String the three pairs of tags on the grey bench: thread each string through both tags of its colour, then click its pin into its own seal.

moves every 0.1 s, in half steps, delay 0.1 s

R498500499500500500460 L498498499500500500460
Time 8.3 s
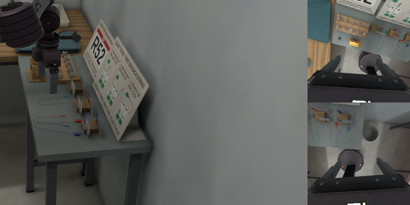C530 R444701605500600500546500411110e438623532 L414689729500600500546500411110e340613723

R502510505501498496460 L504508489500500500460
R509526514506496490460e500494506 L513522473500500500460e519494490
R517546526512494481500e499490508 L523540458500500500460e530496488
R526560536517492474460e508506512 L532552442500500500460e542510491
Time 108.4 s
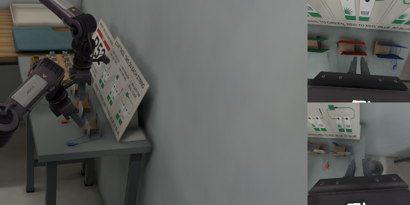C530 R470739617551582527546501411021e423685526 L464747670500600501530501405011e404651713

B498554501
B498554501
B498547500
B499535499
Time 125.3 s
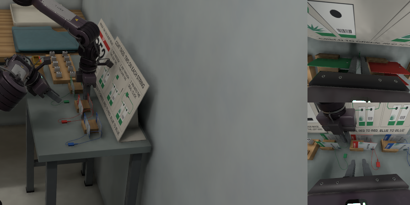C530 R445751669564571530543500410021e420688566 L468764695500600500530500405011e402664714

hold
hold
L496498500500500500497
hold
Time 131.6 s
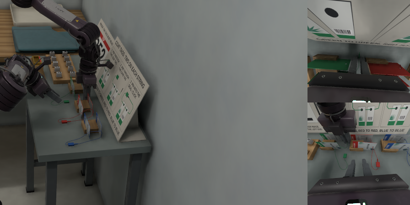C530 R445751669564571530543500410021e420688566 L468765695500600499530499405010e402666713

hold
hold
hold
hold
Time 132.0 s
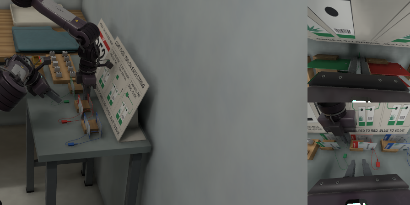C530 R445751669564571530543500410021e420688566 L468765695501600500530500405004e402666714

L496500500500500500497
hold
hold
hold
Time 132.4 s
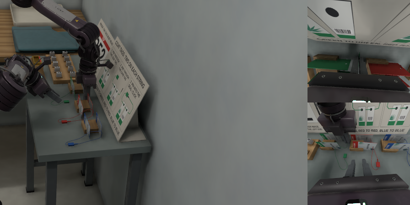C530 R445751669564571530543500410021e420688566 L468765695501600500530500405003e402666713

L494490500500506500500
L492480499500512500507
L486472499500518500500
L479470498500524500500
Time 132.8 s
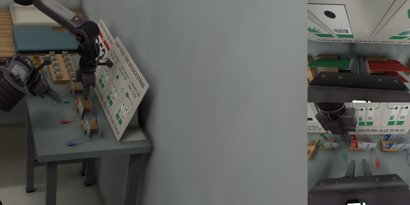C530 R445751669564571530543500410021e420688566 L467762695500600500522500402003e402663717

L477474499500530500500
L476482501499530502500
L474490505499524502500
L474496511500514500500
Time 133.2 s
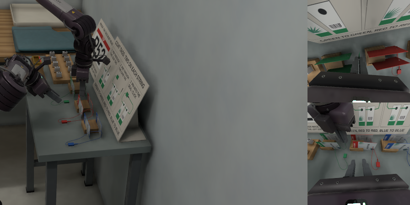C530 R445751669564571530543500410021e420688566 L463758695500600500501500400003e401658724

L477498519500498500500
L482498523498482499500e492496525
L486500520498472499500
L489500517500468500500
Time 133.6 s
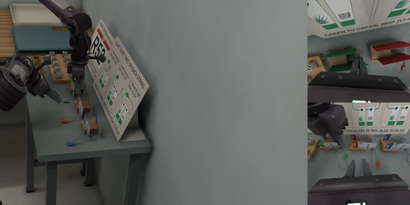C530 R445751669564571530543500410021e420688566 L459758699501600499511499401003e399657731

L493502512500468500500
L496500505500472500500
hold
L497498501500496500500
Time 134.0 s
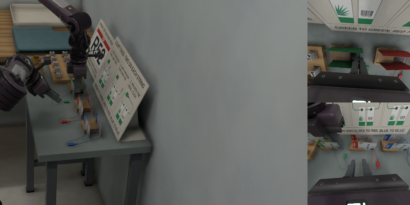C530 R445751669564571530543500410021e420688566 L458759701500600500529500404003e398659732

hold
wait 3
L498498499
L499498497
hold
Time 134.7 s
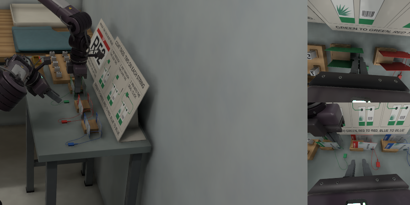C530 R445751669564571530543500410021e420688566 L459758700500600500530500405003e398659732

hold
L497500501
hold
hold
L499496502
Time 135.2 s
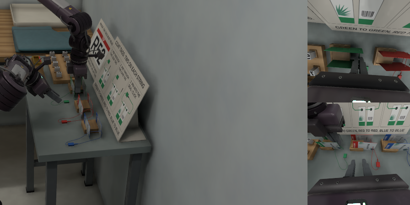C530 R445751669564571530543500410021e420688566 L459759701500600500530500405003e398659732

L501496503
L506498502
L507500503
L511498504
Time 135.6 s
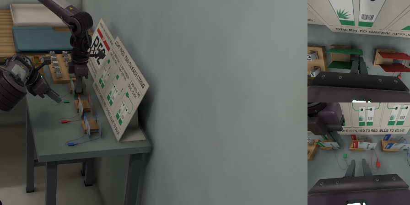C530 R445751669564571530543500410021e420688566 L460759701500600500530500405003e398659731

L513498505
L515498506
L511498504500500500514
L503498503500500500508
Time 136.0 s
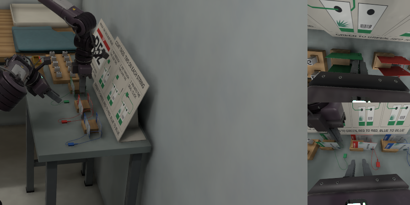C530 R445751669564571530543500410021e420688566 L464758702500600500530500405003e400660727

L497498501
hold
hold
hold
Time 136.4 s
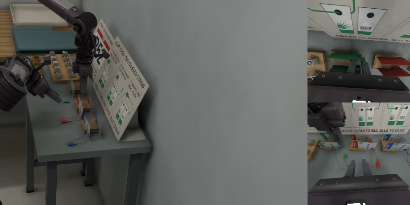C530 R445751669564571530543500410021e420688566 L464758702500600500530500405011e400660727

L497492501
L496480500
R495500507500502500500 L494468500
R491502518500504500500 L494464500
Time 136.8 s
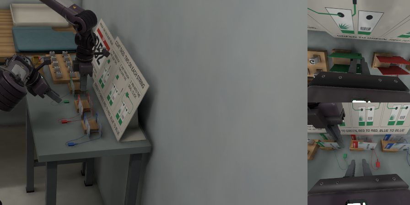C530 R445751669564571530542500409021e420689567 L463755702500600500530500405011e399658729

R486502529500506500500 L501466503
R484504535500508500500 L509472504
R483504536500508500500 L517482505
R485504537500508500500 L525492508
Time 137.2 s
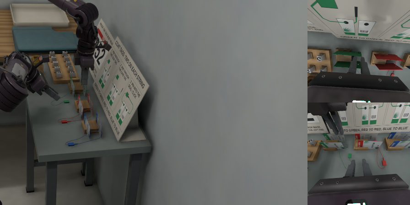C530 R442752677565571526537500407021e420694575 L466749703500600499530499405011e400655728

R486504535500508500500 L524508510
R487504533501508498500 L517526507
R494508530501506498500 L506538502
R507512525500504500500 L497546501
